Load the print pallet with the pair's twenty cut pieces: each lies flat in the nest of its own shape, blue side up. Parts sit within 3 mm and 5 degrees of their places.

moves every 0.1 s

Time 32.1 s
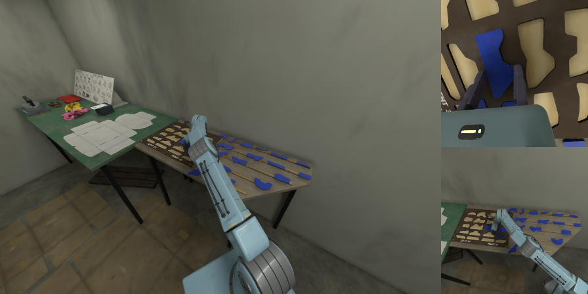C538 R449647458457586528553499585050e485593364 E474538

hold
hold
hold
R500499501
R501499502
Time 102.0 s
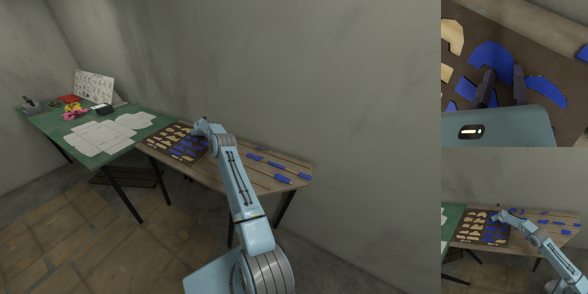C538 R468646479490572569599501512034e504591371 E474538

R500500500500500500505
hold
hold
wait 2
R501499500
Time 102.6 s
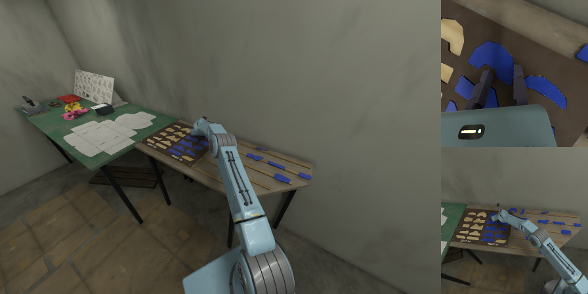C538 R468646479490572569599501512040e504591371 E474538

hold
R501499501
hold
hold
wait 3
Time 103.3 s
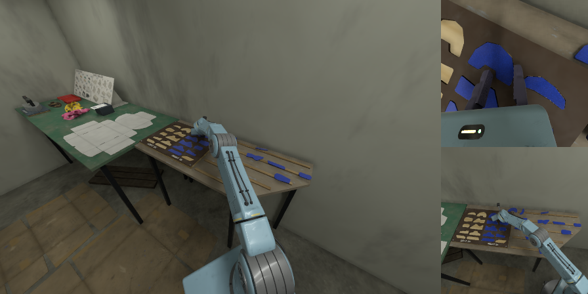C538 R469646480490572569599501512040e504591371 E474538

R500500499
hold
hold
hold
R500495500
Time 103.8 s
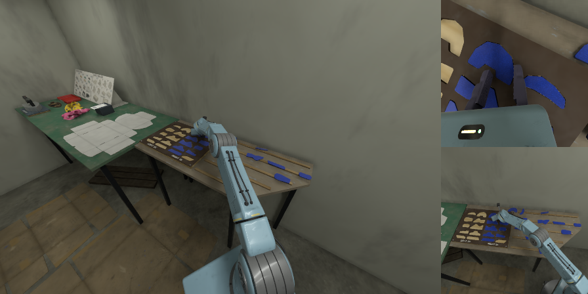C538 R469646479490572569599501513040e504590371 E474538

R500489500500501501508
R503485498499507505500
R506485496496514511500
R509489494493522518500
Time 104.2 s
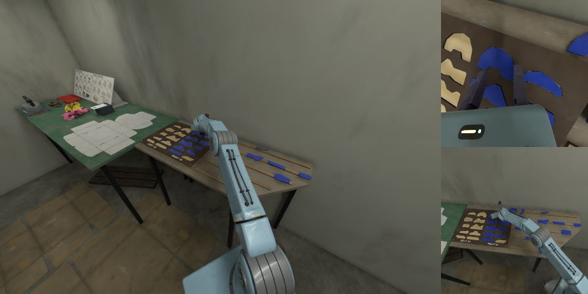C538 R470640478492573568599513498048e504587370 E474538

R512495492492529523500
R513498490491535526500
R513499488490539527500
R514500488490540527500
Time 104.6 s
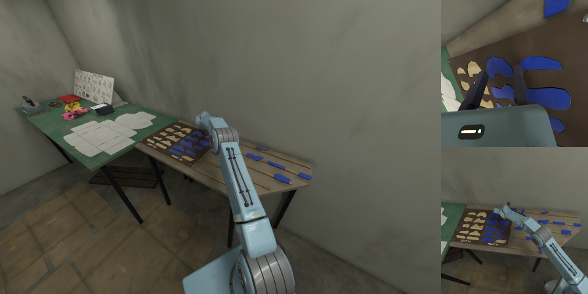C538 R475639474495579561578541453048e505582368 E474538

R514501487491541526500
R514501487491542525500
R512501486491543524500
R513501485492543523500
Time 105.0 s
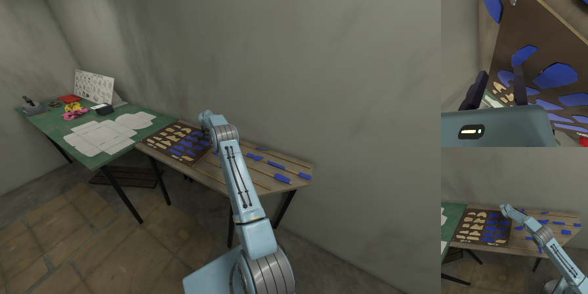C538 R481639469499586552515551415048e505578366 E474538

R512500485492543522500
R513499485492544521500
R512501485492545520500
R511501484493546519500
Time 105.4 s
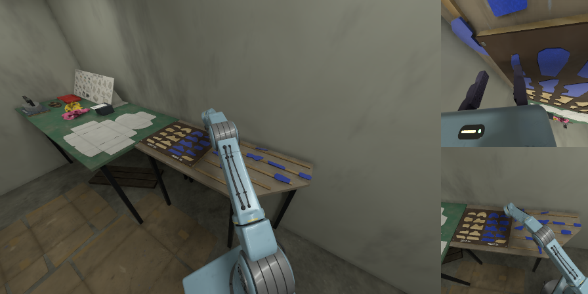C538 R487640462500591541445535424048e504574364 E474538

R511500484493546517500
R511500484493546516500
R511500483493547515500
R511499482493547514500
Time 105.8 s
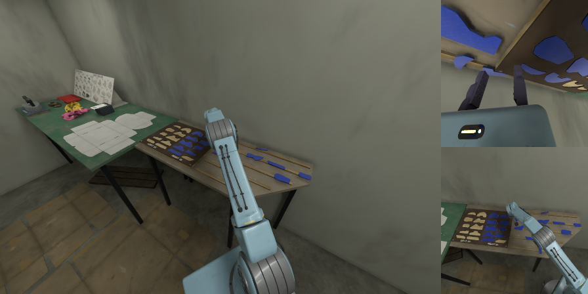C538 R492639454502595530401506487048e502571361 E474538

R510499482493547513500
R509499482493547512500
R509499482493548510500e490498495
R509500482493548509500e489499496
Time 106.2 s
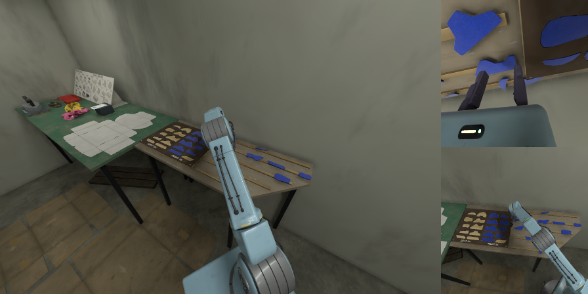C538 R496639446502598518417491556048e499568359 E474538

R508501482493548508500e490500496
R509501481493548507500e491499496
R508503481493547505500
R507505483493544504500
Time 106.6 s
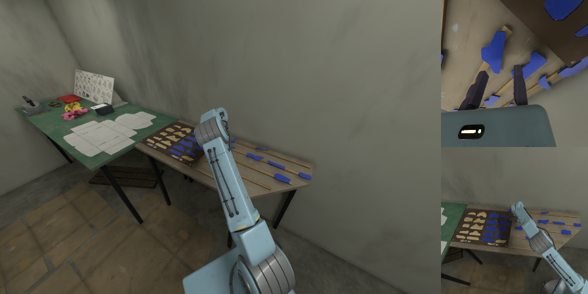C538 R500640438501600507476493597048e495567356 E474538

R506509486494538503500
R505511489495528502500
R502510492497518501500
R501507496498510500500
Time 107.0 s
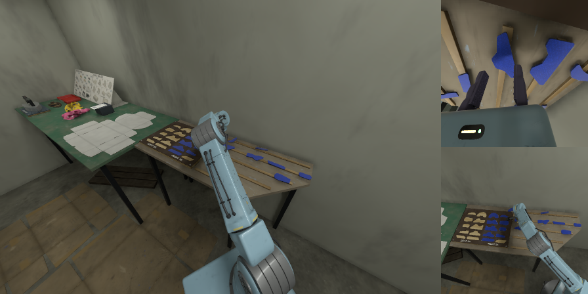C538 R502644434500600501512499599048e492569356 E474538

hold
hold
hold
R500506500
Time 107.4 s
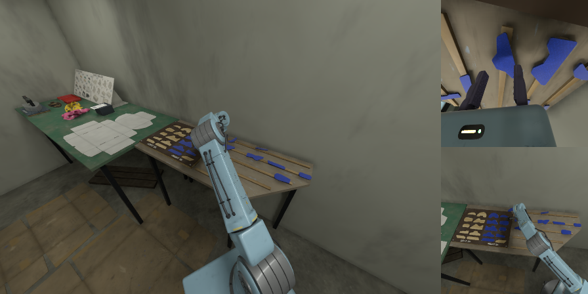C538 R502644434500600500514500599048e492570356 E474538

R500513500
R501514500
R501511500
R501507500
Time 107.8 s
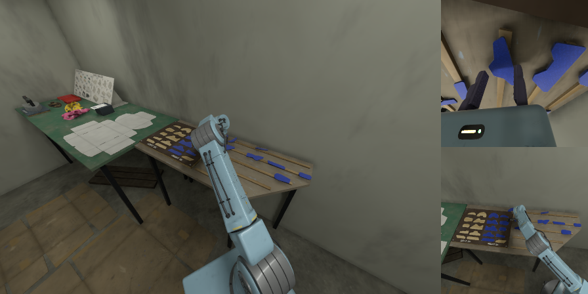C538 R502650434500600500514500599048e491572358 E474538

R500505500
hold
hold
R500500500500500500490
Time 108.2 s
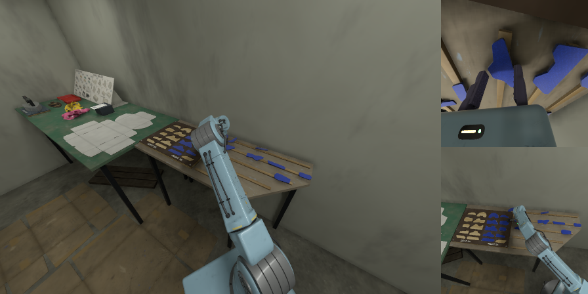C538 R502651434500600500514500599047e491572358 E474538

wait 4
R500500500500500500497
hold
hold
R500494500
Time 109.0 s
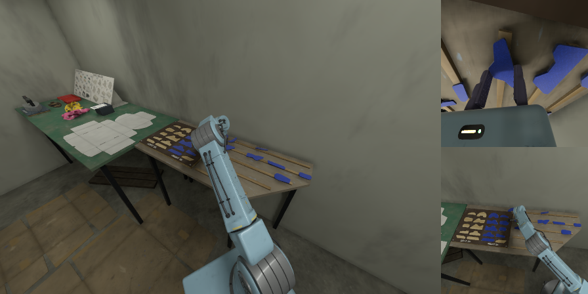C538 R502651434500600500514500599040e491572358 E474538

R500487500500499500500
R499480499500492500500
R499477498500484500500
R498482498500475500500
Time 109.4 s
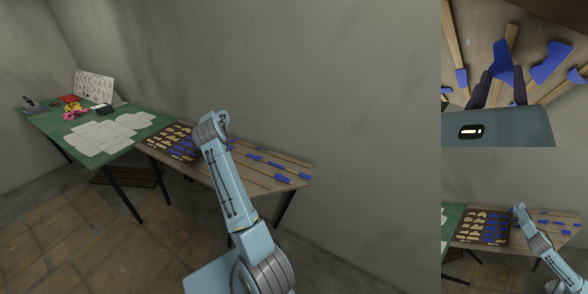C538 R502642433500600500498500600040e493568356 E474538

R498491497500467500500
R497497497500461500500
R498499496500458500500
R497500496500457500500
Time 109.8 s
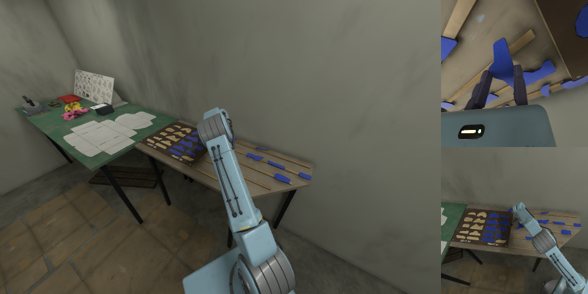C538 R501641432500600500442500581040e497564355 E474538

R497500495500457499500
R497499496500457499500
R497500496500456500500
R498500496500457500500
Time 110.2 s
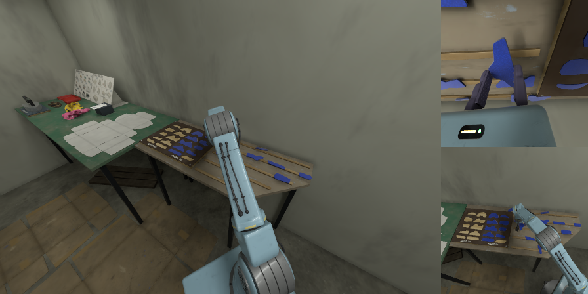C538 R500641430501600501407500537040e502560354 E474538

R497500495500457500500
R497500496500457499500
R497500496500457499500
R497500496499457500500
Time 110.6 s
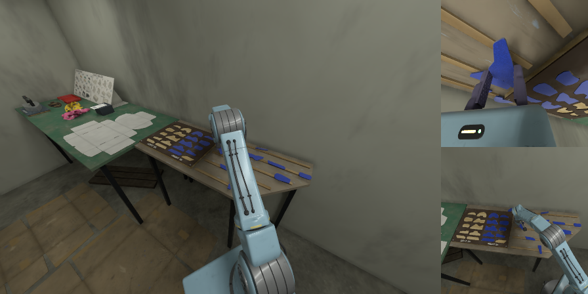C538 R498640428502600501404502472040e507558354 E474538

R497501496499458500500
R498505496500461500500
R498509496500466500500
R499514497500475500500e502503503
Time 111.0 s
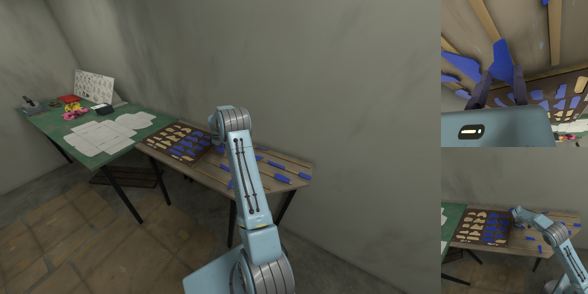C538 R497643427501600501435502424040e512557354 E474538

R499516499500484500500
R499510499500492500500
R500503500
hold
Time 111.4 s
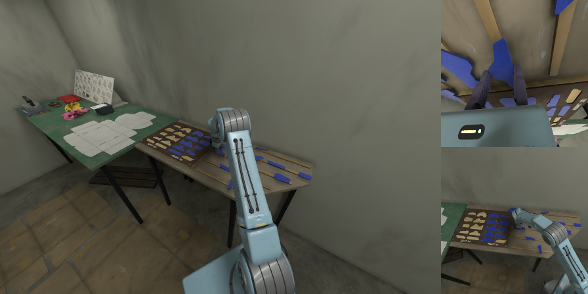C538 R497647426501600501448502415040e512558355 E474538

R499500500500500500500
R500501500
R500504500
R501508500
R501509500500500499500
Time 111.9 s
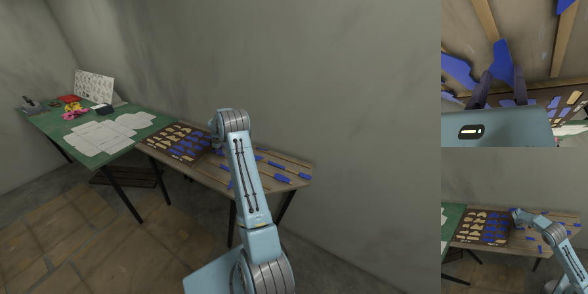C538 R497649426501600501448502415040e512559356 E474538

R500507501
R499504500
R500503500
hold
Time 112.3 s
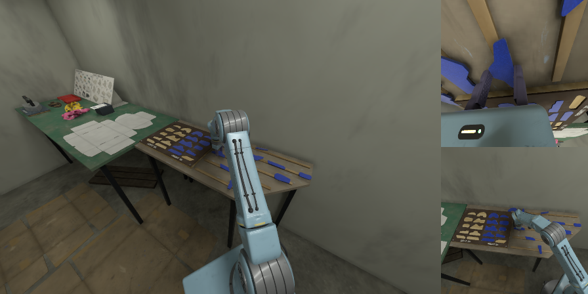C538 R497651426502600501448502415040e511560357 E474538

R500501500500500500505
hold
hold
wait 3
R500499499
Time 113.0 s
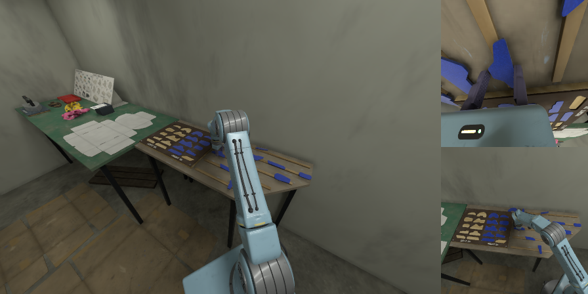C538 R497651426502600501448502415045e511560357 E474538

hold
hold
hold
R500494500
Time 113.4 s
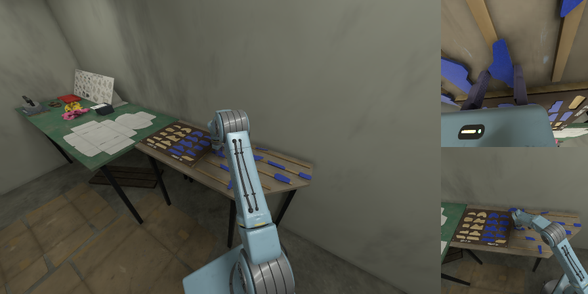C538 R497651426502600501448502415045e511560356 E474538

R500487500501501500503
R500479501502507502500
R501476501502515505500
R502481502503524508500
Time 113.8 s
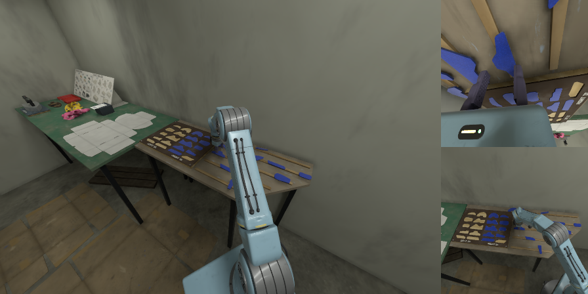C538 R497643426499600504439502421045e512556353 E474538

R502488503504531510500
R502493504503536512500
R502492504502540514500
R503492504501540516500
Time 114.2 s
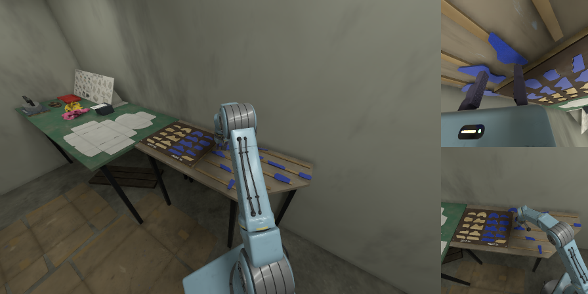C538 R498639428487599511411493455048e515551350 E474538

R503492504500540517500
R503493504497539518500
R502493504496537519500
R503493504494537521500
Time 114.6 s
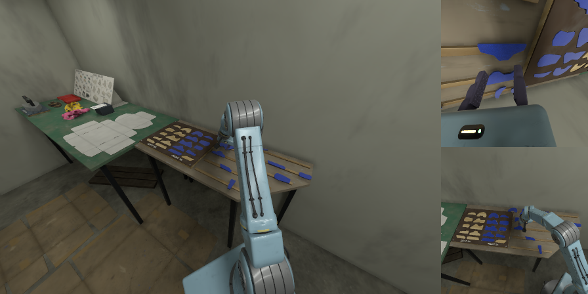C538 R499636429471593521406468512048e519548347 E474538

R503493504493537521500
R502494504491535522500
R503495503490534523500
R504497504489533524500
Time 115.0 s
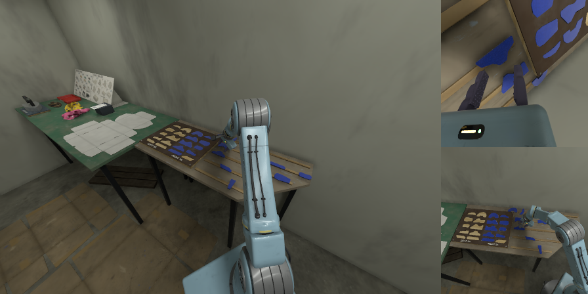C538 R500633431455583532448446566048e523546346 E474538

R503499504487532525500
R503501504486531526500
R503503503485529526500
R503506503484528527500
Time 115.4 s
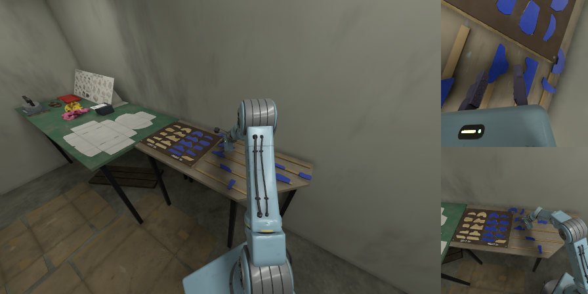C538 R501633433443572540498451587048e528547348 E474538

R503509503483527528500
R503513503483523526500
R503515503485518523500
R503517502489513517500
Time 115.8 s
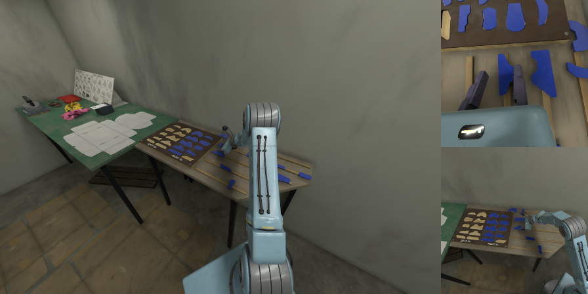C538 R503638434432557546549488586048e533552353 E474538

R502516501493509512500
R500510500496504506500
hold
hold
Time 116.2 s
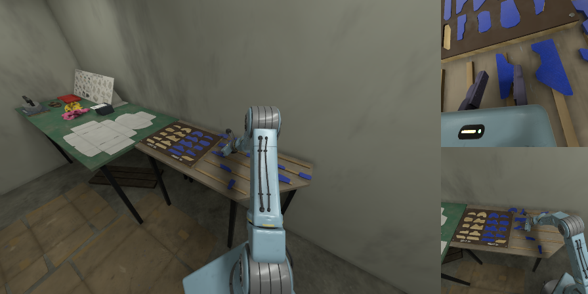C538 R503643434430553548556500583048e535556355 E474538

hold
R500506500500500500500
R500513500
R500514500
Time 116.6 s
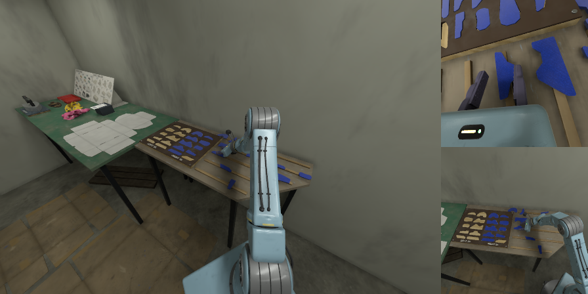C538 R503645434430553548556500583048e535557357 E474538

R500510500
R500507500
R501505500
hold
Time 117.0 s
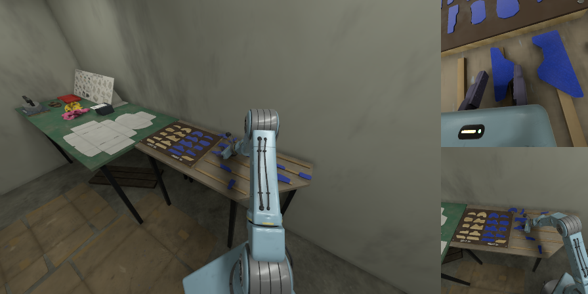C538 R503649434430553548556500583048e535559358 E474538

hold
R500500500500500500489
hold
hold
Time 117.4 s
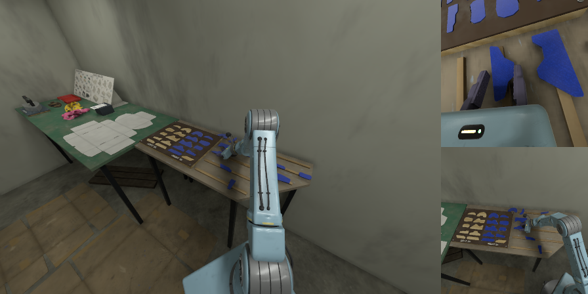C538 R503649434430553548556500583040e535559358 E474538

hold
hold
hold
R500494500
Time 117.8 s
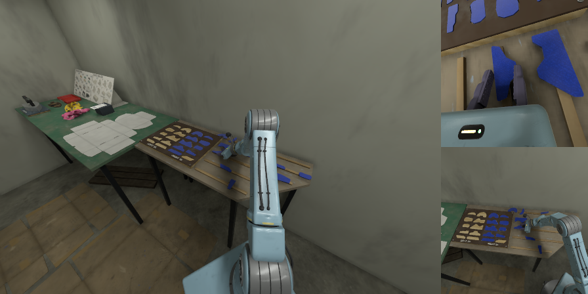C538 R503649434430553548556500583037e535559358 E474538

R500488500499500501511
R500482501494500502500
R501482503489500502500
R501492503488499502500
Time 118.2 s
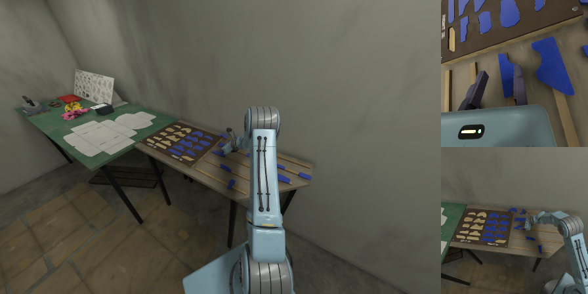C538 R504642435429556542556510582048e534556356 E474538

R501504502489499502500
R501507501
R500503500498500500500
hold
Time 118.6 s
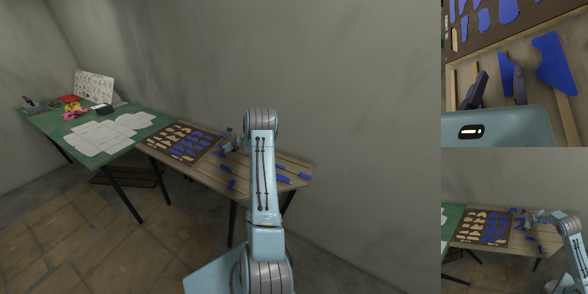C538 R504643435428558537555517581048e534558358 E474538

hold
R500506500508500495500
R500511499515499491500
R500511499511499493500
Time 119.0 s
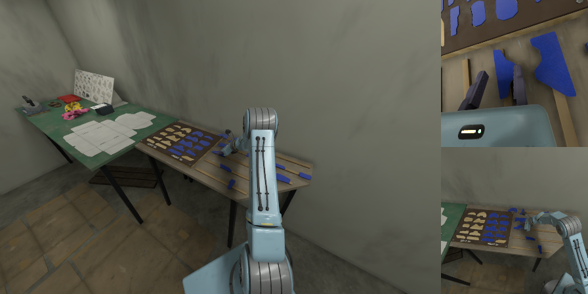C538 R504646435431559543555504583048e533558357 E474538

R500510500504500497500
R500507500
R500504500
hold
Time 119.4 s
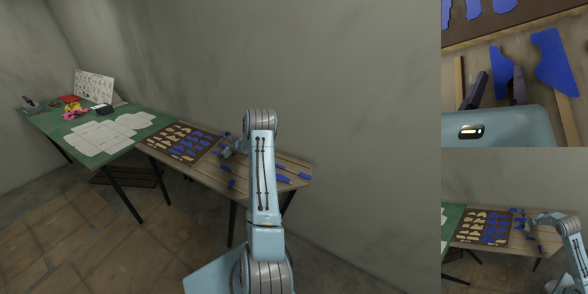C538 R504649435433559545556500583048e533559358 E474538

R500501500500500500489
R500500500
hold
hold
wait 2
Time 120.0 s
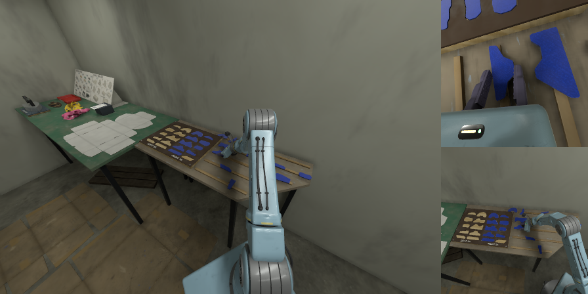C538 R504649435433559545555500583040e533559358 E474538

R500494500
R498487500
R490480503
R479477507
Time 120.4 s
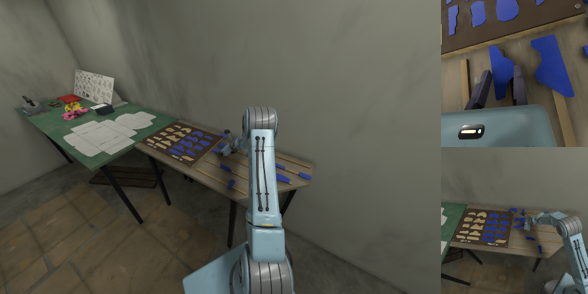C538 R502644436433559545556500583040e532556356 E474538

R465481510
R455490512
R448498515
R444499516
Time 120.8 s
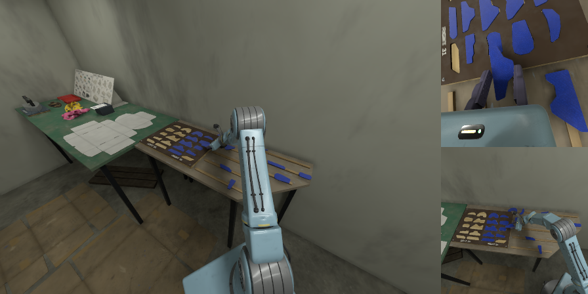C538 R484639441433559545555500583040e521557356 E474538

R444499516501501500500
R443500516
R442500516
R442500516
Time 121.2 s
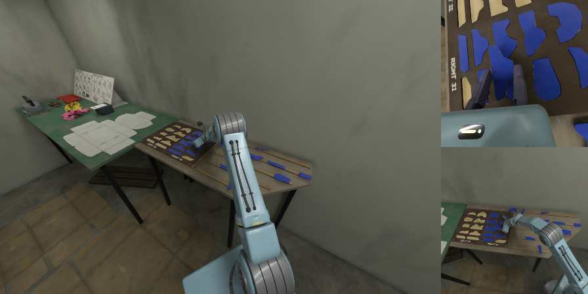C538 R459639448433559546556500583040e507564358 E474538

R443500516
R443500517
R443500517500501499500
R444500517
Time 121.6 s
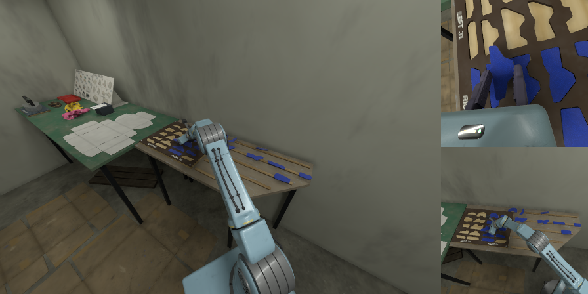C538 R434639455434559546556500583040e491576360 E474538

R449501515
R458503513
R468505509
R477506506
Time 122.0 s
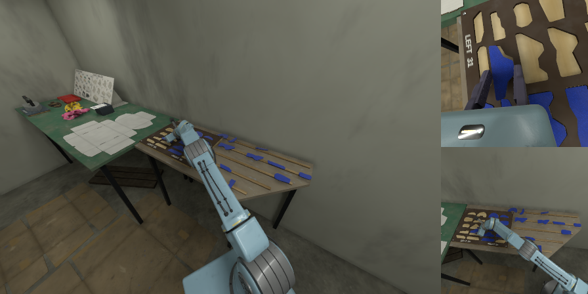C538 R416640459434560546557499582040e480595362 E474538

R488504504
hold
hold
hold
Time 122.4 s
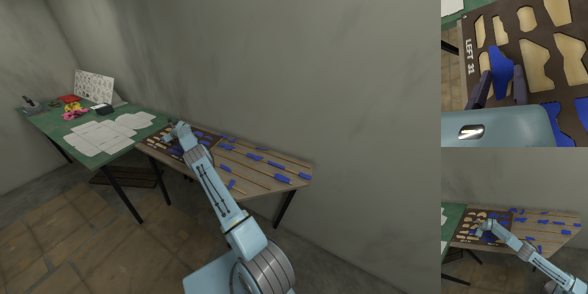C538 R412641460434559546557499582040e479601363 E474538

R500505501
R500509501
R500510500
R500507500500500501500
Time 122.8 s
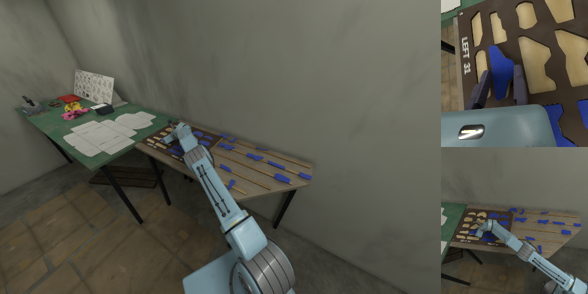C538 R412643461434559546557499582040e479602363 E474538

R500506500
R501506500
R500504500
R500502500
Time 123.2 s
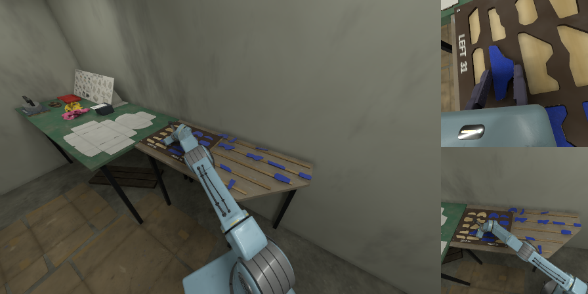C538 R412645461433559546557500582040e479603364 E474538

hold
hold
hold
R500500500500500500505
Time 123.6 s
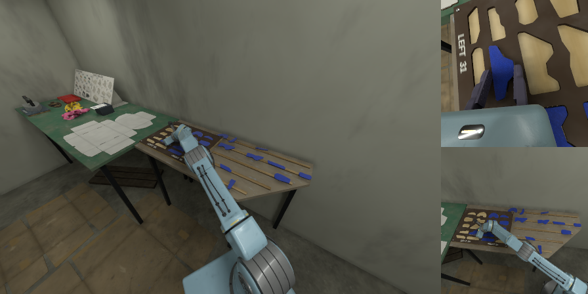C538 R412646461433559546557500582040e479603364 E474538

hold
hold
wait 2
R501500501
R501499502
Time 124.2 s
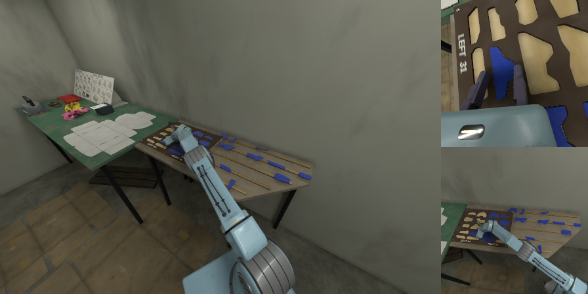C538 R412646461433559546557500582045e479603364 E474538

hold
hold
hold
R500494500
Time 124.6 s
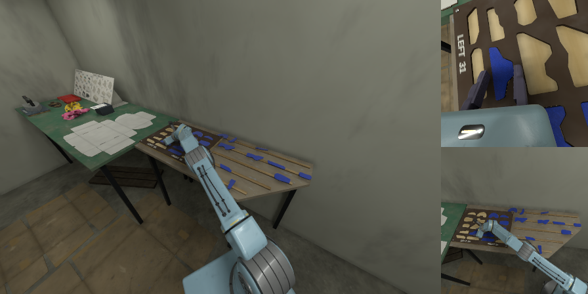C538 R413646461433559546557500582045e479604364 E474538

R502488500500500499513
R511484498499500497500
R523486497497500495500
R539488496495499492500
